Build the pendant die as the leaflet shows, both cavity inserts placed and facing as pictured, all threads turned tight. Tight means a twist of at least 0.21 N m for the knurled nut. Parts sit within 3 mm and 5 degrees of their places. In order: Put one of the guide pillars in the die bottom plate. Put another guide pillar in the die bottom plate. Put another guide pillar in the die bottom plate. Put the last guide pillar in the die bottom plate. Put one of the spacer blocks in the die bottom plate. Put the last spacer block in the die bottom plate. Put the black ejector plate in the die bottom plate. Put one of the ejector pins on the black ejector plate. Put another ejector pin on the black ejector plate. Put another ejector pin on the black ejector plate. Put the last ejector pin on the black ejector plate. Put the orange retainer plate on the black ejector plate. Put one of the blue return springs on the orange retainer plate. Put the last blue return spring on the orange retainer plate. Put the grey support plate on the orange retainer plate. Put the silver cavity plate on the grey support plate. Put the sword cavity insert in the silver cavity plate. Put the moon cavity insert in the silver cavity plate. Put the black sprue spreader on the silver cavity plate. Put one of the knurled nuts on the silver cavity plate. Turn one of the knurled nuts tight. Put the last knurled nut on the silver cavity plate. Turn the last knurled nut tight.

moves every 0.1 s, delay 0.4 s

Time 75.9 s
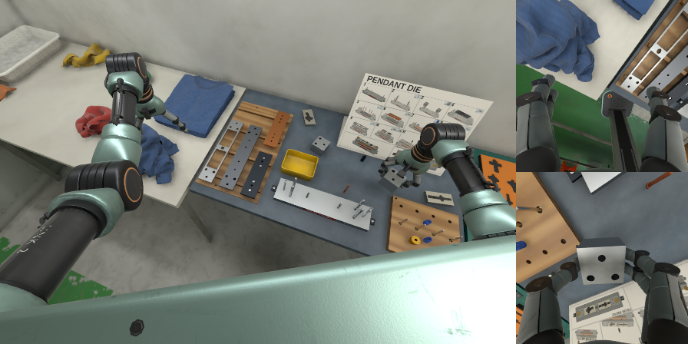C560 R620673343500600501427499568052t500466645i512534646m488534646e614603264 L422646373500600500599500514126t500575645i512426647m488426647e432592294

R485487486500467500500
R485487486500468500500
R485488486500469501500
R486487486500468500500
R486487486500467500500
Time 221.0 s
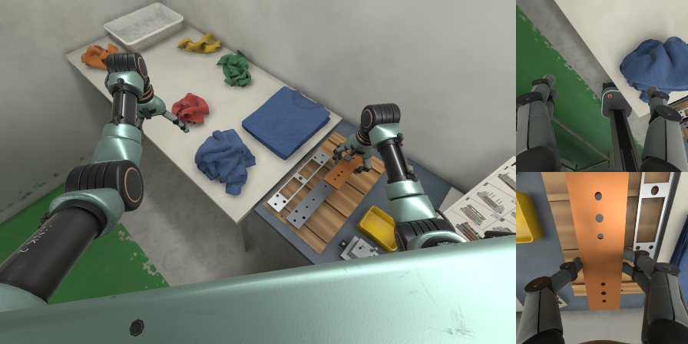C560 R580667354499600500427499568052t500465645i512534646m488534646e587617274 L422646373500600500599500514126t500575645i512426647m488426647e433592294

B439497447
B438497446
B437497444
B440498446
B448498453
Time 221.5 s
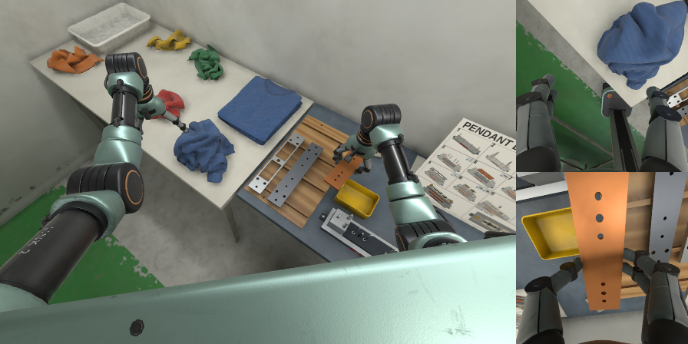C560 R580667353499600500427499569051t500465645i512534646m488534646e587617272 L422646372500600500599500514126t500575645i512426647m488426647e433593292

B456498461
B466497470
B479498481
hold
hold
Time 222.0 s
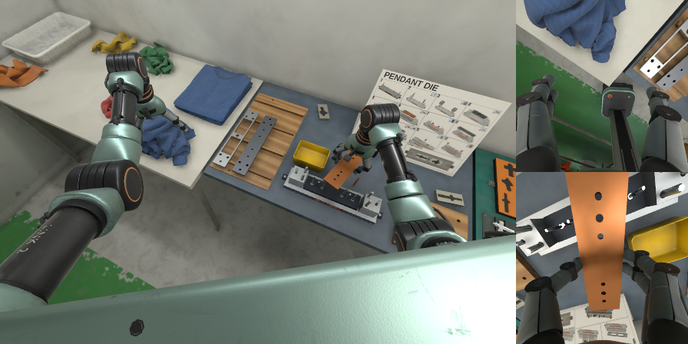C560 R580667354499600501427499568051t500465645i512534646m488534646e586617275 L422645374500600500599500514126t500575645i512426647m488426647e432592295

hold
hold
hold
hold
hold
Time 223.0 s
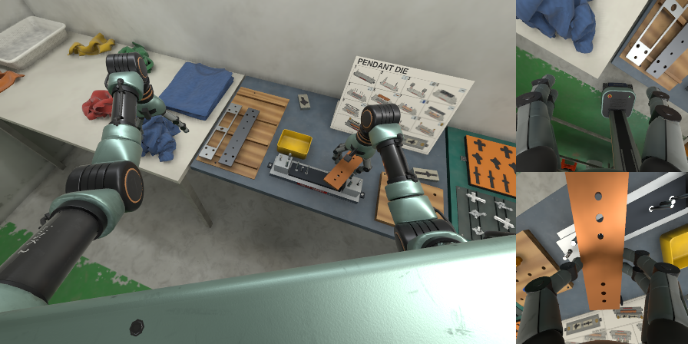C560 R580667354499600501427499568051t500465645i512534646m488534646e587617275 L422646374500600500599500514126t500575645i512426647m488426647e433593295

R490494504500513500500
R488494506500518500500
R486495508500524500500
R486495508500528500500
R485494509501531500500
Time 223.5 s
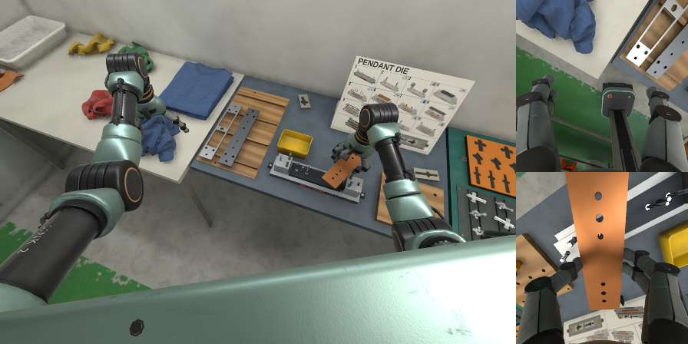C560 R579667355499600500431499573051t500465645i512534646m488534646e585617275 L422646373500600500599500514126t500575645i512426647m488426647e433592294

R485494508501531500500
R486494508500532500500
R485495508500532500500
R484497509500530500500
R484500509500527500500
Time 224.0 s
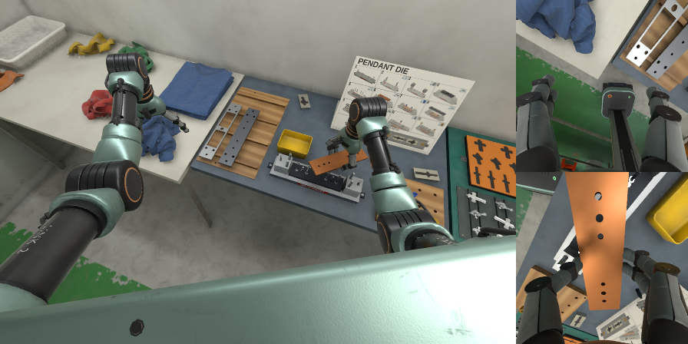C560 R572666359499600501471499596051t500465645i512534646m488534646e578617279 L422646373500600500599500514126t500575645i512426647m488426647e433592294

R487508507501519500500
R492515503501510500500
R497510500500504500500
R499500499
hold
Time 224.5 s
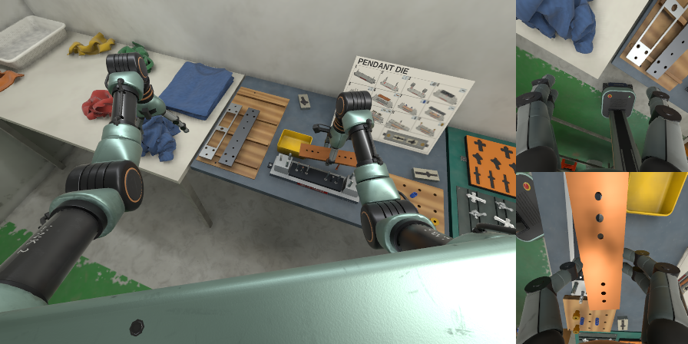C560 R564666365500600501527500596051t500465645i512534646m488534646e570616285 L422646373500600500599500514126t500575645i512426647m488426647e433592294

hold
hold
hold
R498496493501500499500
R496495487
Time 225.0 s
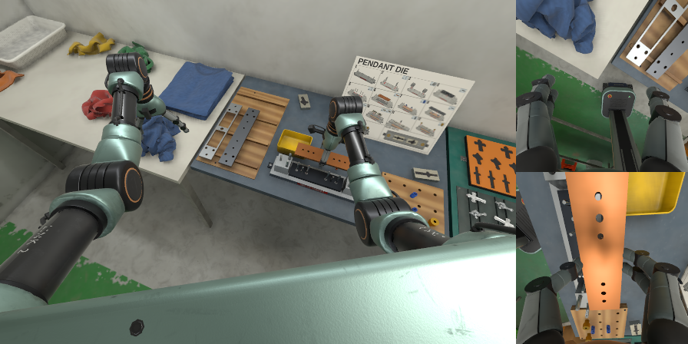C560 R562672366500600501535499594051t500465645i512534646m488534646e568616286 L422646373500600500599500514126t500575645i512426647m488426647e433592294

R494496483
R493497481
R493499482
R495500487
R496500491
R498500495
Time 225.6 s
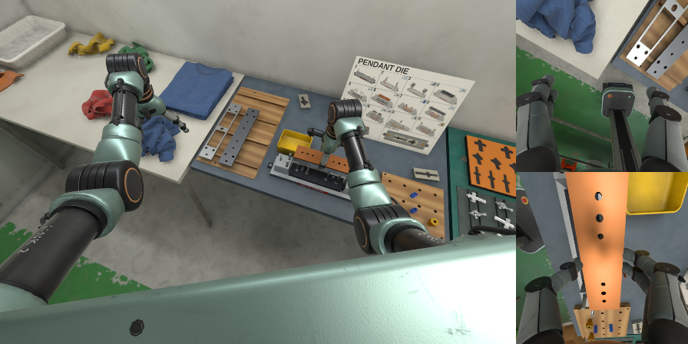C560 R561671362501600502535498594051t500465645i512534646m488534646e568618281 L422646373500600500599500514126t500575645i512426647m488426647e433592294

R499499497
R500498498
hold
hold
hold
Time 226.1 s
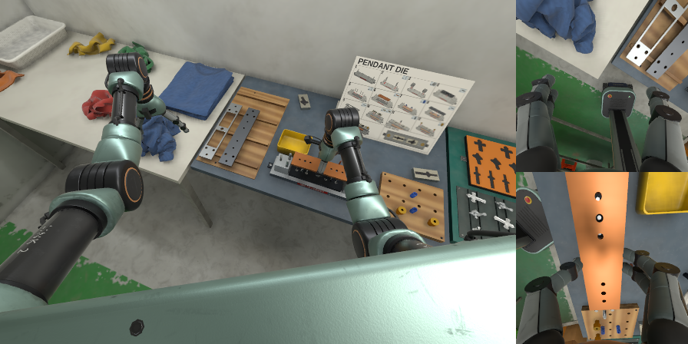C560 R558673357501600502535498594051t500465645i512534646m488534646e567621276 L422646373500600500599500514126t500575645i512426647m488426647e433592294

hold
R500497499
hold
hold
R500496498
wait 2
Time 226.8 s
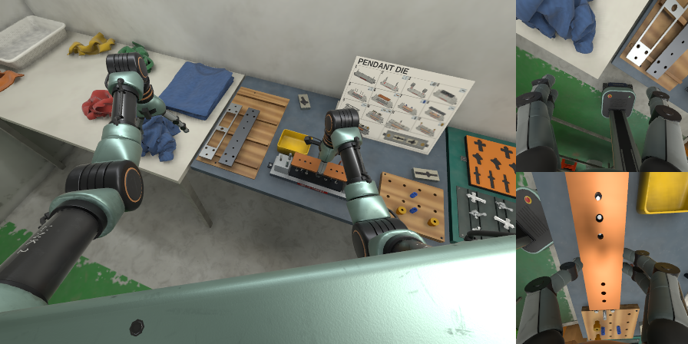C560 R558673356501600501535498594051t500465645i512534646m488534646e567621276 L422646373500600500599500514126t500575645i512426647m488426647e433592294

R499499498
R499501498
R499501498
R500500499
R500499499
R500498499
hold
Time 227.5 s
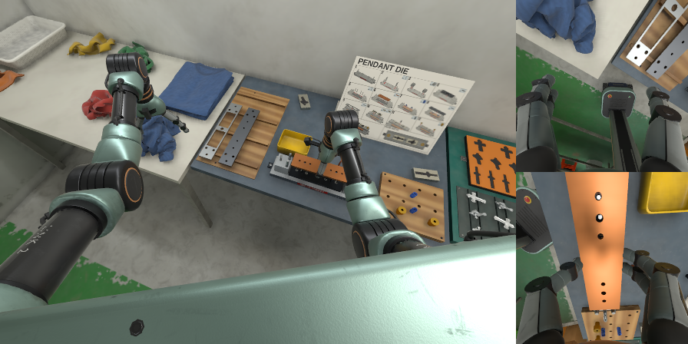C560 R558675356501600502535498594051t500465645i512534646m488534646e567621276 L422646373500600500599500514126t500575645i512426647m488426647e433592294

R500498498
hold
R499498498
R499498499
R499499499
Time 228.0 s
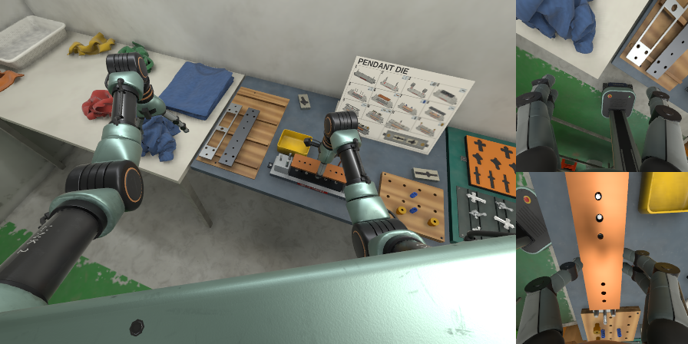C560 R559676356501600501535498594051t500465645i512534646m488534646e567621276 L422646373500600500599500514126t500575645i512426647m488426647e433592294

hold
hold
hold
R500505498
R500514498
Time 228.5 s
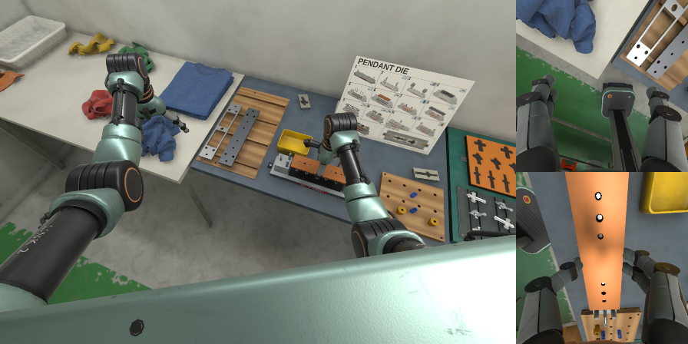C560 R558677356501600501535498594051t500465645i512534646m488534646e566621276 L422646373500600500599500514126t500575645i512426647m488426647e433592294

R500518498
R500517499
R500517499501501500500
R500513499
R500506498
R500499499500500500500
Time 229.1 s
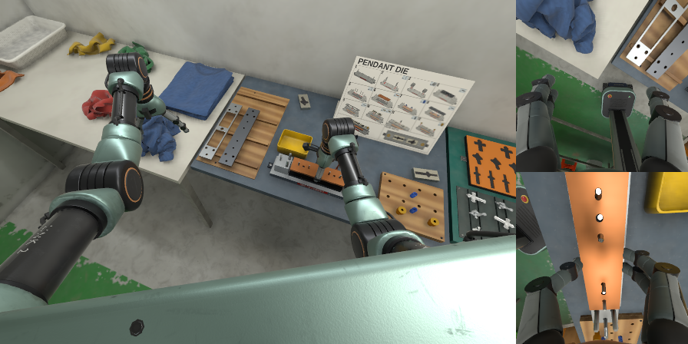C560 R558683356501600502535498594052t500465645i512534646m488534646e566621276 L422646373500600500599500514126t500575645i512426647m488426647e433592294

hold
Rt500531490i500474493m500474493
R500500499t500524493i500480495m500480495
Rt500508499i500493499m500493499
Rt500499500i500501500m500501500
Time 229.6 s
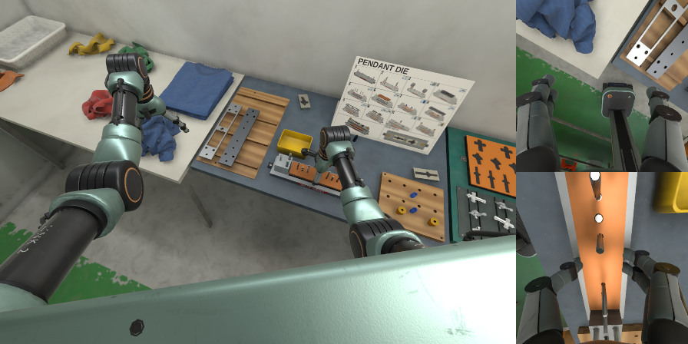C560 R559690356500600502536498593051t500465645i512534646m488534646e565621276 L422646374500600500599500514126t500575645i512426647m488426647e433592294

Rt500498500i500502500m500502500
Rt500497500i500503500m500503500
R500499498t500497500i500504500m500504500
Rt500495500i500505500m500505500
Rt500496500
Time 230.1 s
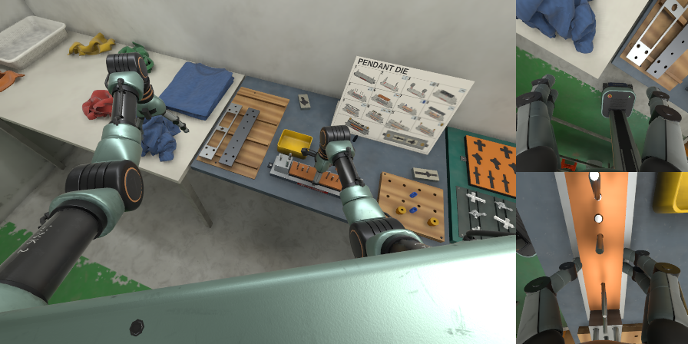C560 R559690357500600502536498593055t500463645i512535646m488535647e565621277 L422646374500600500599500514126t500575645i512426647m488426647e433592295

Rt500498500
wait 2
R500496499
R500493499
R500489499
R500487499
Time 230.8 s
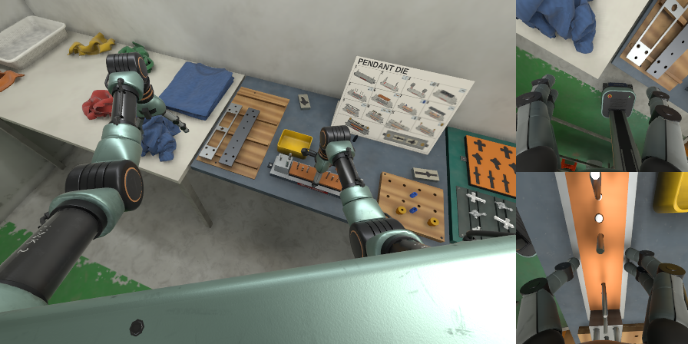C560 R559690356500600502536498593066t500458645i512541646m488541647e565621276 L422646374500600500599500514126t500575645i512426647m488426647e433592295

R500491499
hold
hold
hold
hold
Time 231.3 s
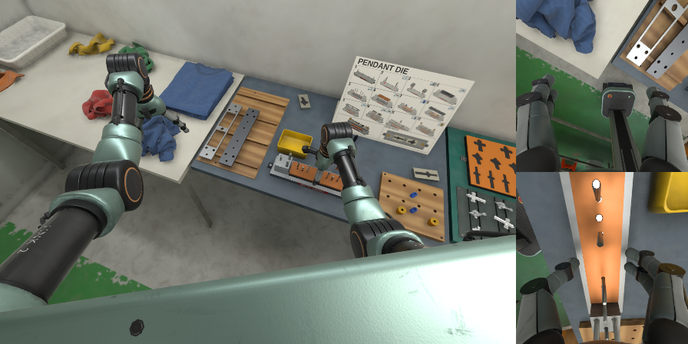C560 R559685357500600502536498593066t500458645i512541646m488541647e566621276 L422646374500600500599500514126t500575645i512426647m488426647e433592295

R500486499t500509500i500492500m500492500
R501471498t500512500i500488500m500488500
R504458498t500512500i500488500m500488500
R511454496500501500500t500512500i500488500m500488500
R529463493500504500500t500501500i500499500m500499500
R546480488499506500500t500508499i500494499m500493499
R557493486499508501500t500503500i500497500m500497500
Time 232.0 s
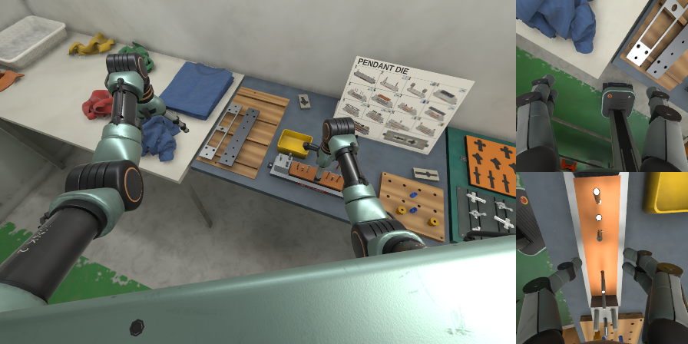C560 R559679356500600502536498593054t500464645i512535646m488535647e567621275 L422646374500600500599500514126t500575645i512426647m488426647e433592294

R559501486499510501500t500504500i500495500m500495500
R558505486499511500500t500502501i500496501m500496501
R557506486500511500500t500508498i500494499m500494499
R555505486500511500500t500518494i500487496m500486496
R558505485500512500500t500499500i500499500m500499500
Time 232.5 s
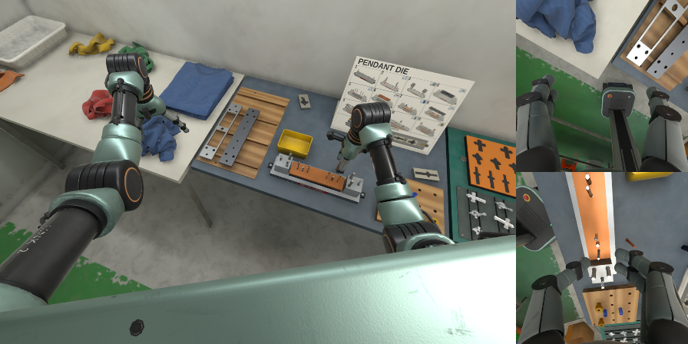C560 R577664352500600502543498590032t500476645i512525646m488525646e585619273 L422646374500600500599500514126t500575645i512426647m488426647e433592294

R557505486500512500500t500494502i500503501m500503501
R558505486500512500500
R557505486500511500500
R556506486500510500500
R552512486500508500500
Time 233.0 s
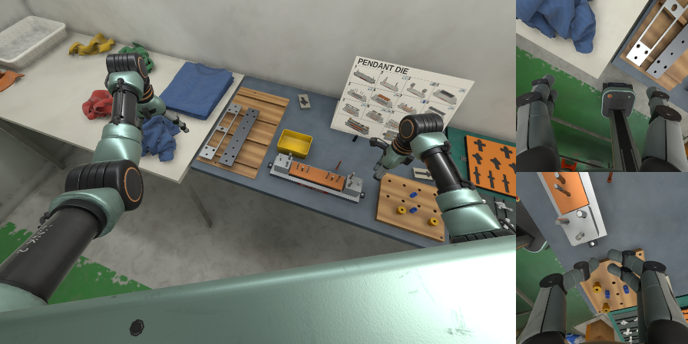C560 R608668345500600501562499579010t500488642i512515644m488514645e610607265 L422646374500600500599500514126t500575645i512426647m488426647e433592295

R546519488500505500500
R529526492500503500500
R510528496
R499519499
R498505499
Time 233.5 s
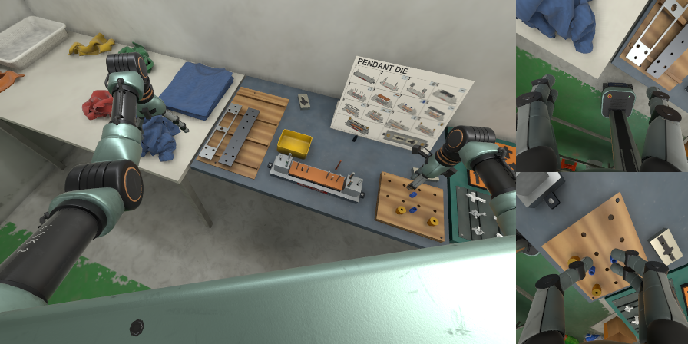C560 R638673339500600500576500565025t500478645i512521646m488520646e622596262 L422646374500600500599500514126t500575645i512426647m488426647e433592295

hold
R499498498500500499500
hold
hold
hold
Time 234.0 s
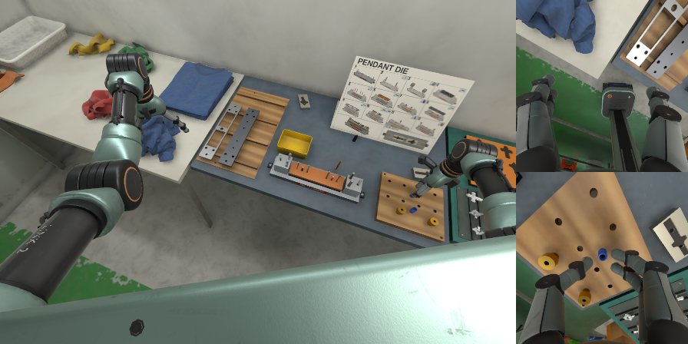C560 R646684337499600500577501563025t500478645i512521646m488520646e618599266 L422646374500600500599500514126t500575645i512426647m488426647e433592294

hold
hold
R498498499
hold
hold
R499499498
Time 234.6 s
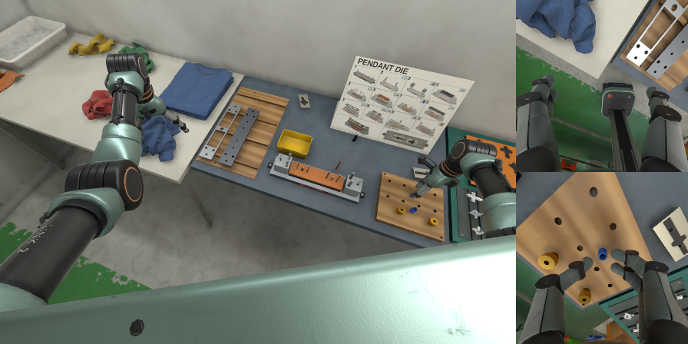C560 R646683337500600500577500563025t500478645i512521646m488520646e617599266 L422646374500600500599500514126t500575645i512426647m488426647e433592295

hold
R499502498
R499509498
R499513498
R499512499
R499507499
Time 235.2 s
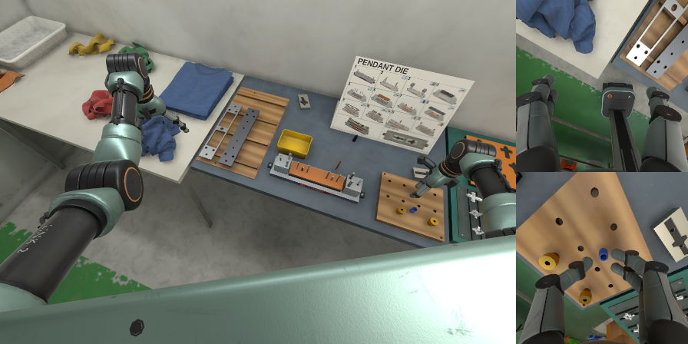C560 R646684337500600500577500563025t500478645i512521646m488520646e617599266 L422646374500600500599500514126t500575645i512426647m488426647e433592295

R499503499
hold
hold
hold
hold
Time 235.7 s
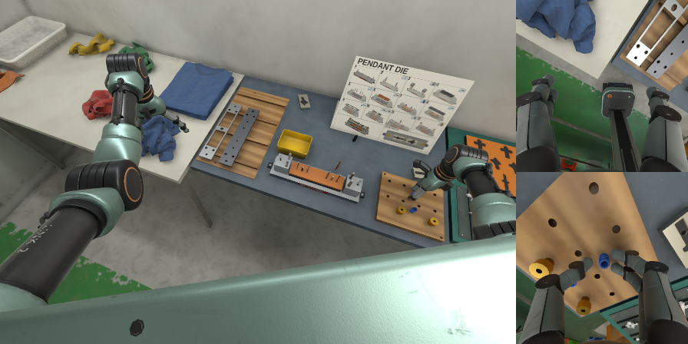C560 R645690336500600500577500563025t500478645i512521646m488520646e614601269 L422646374500600500599500514126t500575645i512426647m488426647e433592295

hold
R500498498
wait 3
Rt500505500i500496500m500495500
hold
Ri500496500m500495500
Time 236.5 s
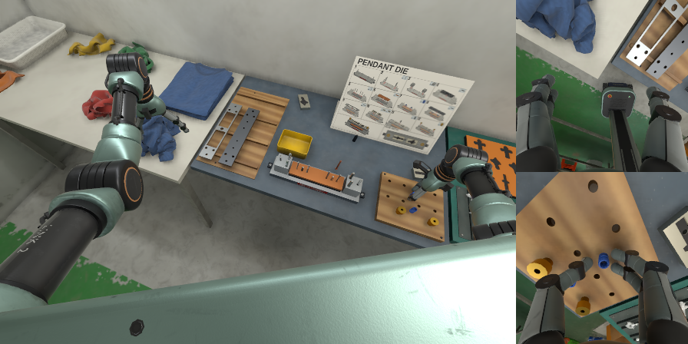C560 R646690336500600500577500563025t500478645i512521646m488520646e614601269 L422646374500600500599500514126t500575645i512426647m488426647e433592295

Rt500505500i500496500m500495500
Rt500504500i500496500m500495500
Rt500504500i500496500m500495500
Rt500505500i500496500m500495500
Ri500496500m500495500
Rt500499500i500495500m500499500
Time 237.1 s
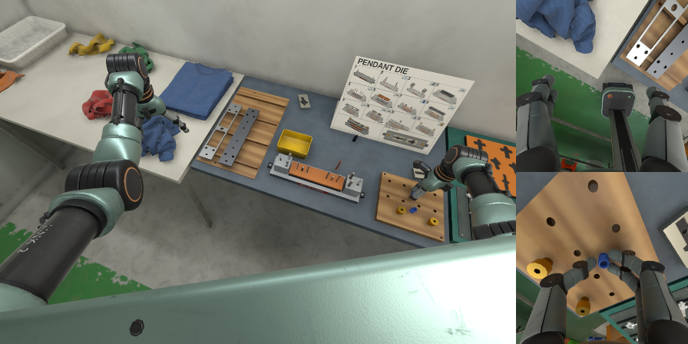C560 R646690336500600500577500563014t500484645i512516646m488514647e614601269 L422646374500600500599500514126t500575645i512426647m488426647e433592295

Rt500502499i500499500m500498499
Rt500505498i500498499m500496498
Rt500508497m500495498
Rt500506498m500496499
Ri500497499
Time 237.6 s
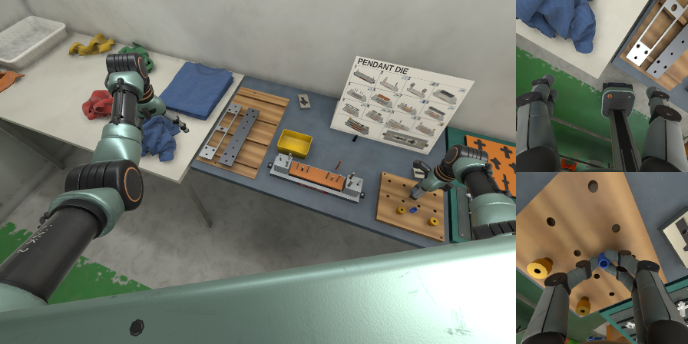C560 R646690336500600500577500563007t500487646i512512647m488511647e614601269 L422646374500600500599500514126t500575645i512426647m488426647e433592295

hold
Rm500495498
hold
R497492500i500496498
R493480500
R481473503500498500500t500505498
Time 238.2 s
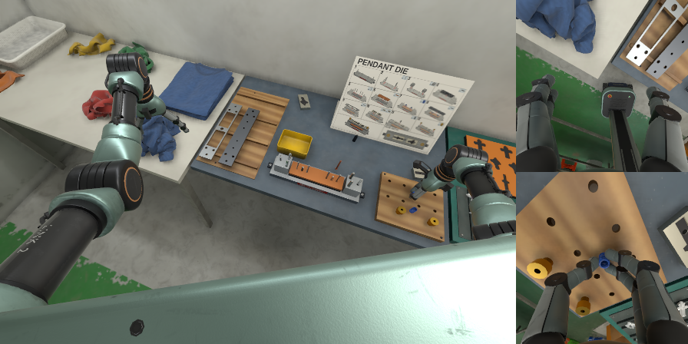C560 R646690336500600500577500563006t500488645i512512647m488510647e614601269 L422646374500600500599500514126t500575645i512426647m488426647e433592295

R462472507500496500500
R448474511500494500500t500506498m500495498
R444478512500493500500i500496499
R441479513500492500500
R442479513501491500500
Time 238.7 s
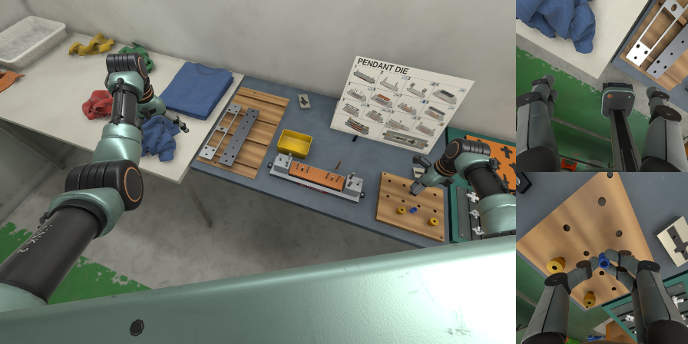C560 R640682338500600500576500565005t500488645i512512646m488510647e617600265 L422646374500600500599500514126t500575645i512426647m488426647e433592295

R442479513501490500500
R443479512500490500500
R442479512500489500500
R441478513500489500500
R443479513500490499500
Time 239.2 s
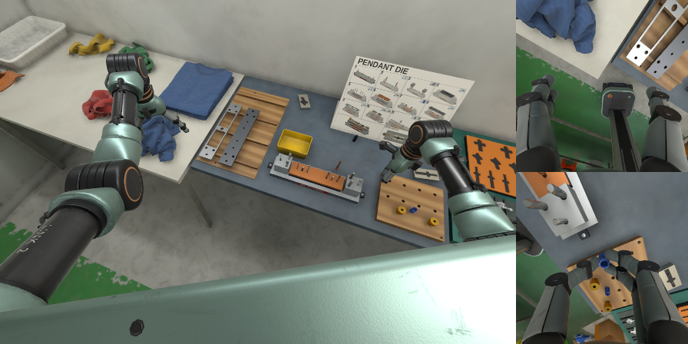C560 R610670345501600501566498575005t500489645i512512646m488510647e611606264 L422646374500600500599500514126t500575645i512426647m488426647e433592295

R442479513500490499500
R443480512500491500500
R442479512500491500500
R443486512500492500500
R445499512500494500500
